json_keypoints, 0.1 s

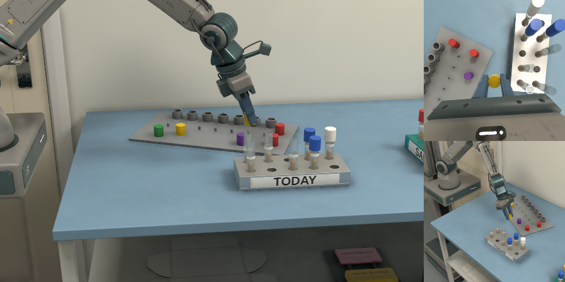R 697 -11 969, 34 7 -94, 16 -99 -1, 25. Base. Camera 501 -1449 1492, 7 92 -38, 100 -8 -1
{"arm": {"points": [656.3, -19.3, 1081.3, 692.9, 11.0, 968.8, 700.1, -33.9, 968.2]}, "base": [0.0, 0.0, 0.000]}

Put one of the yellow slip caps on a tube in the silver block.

{"arm": {"points": [686.6, -67.9, 1099.5, 723.7, -39.3, 987.0, 730.2, -81.1, 986.5]}, "base": [0.1, 0.0, 0.000]}
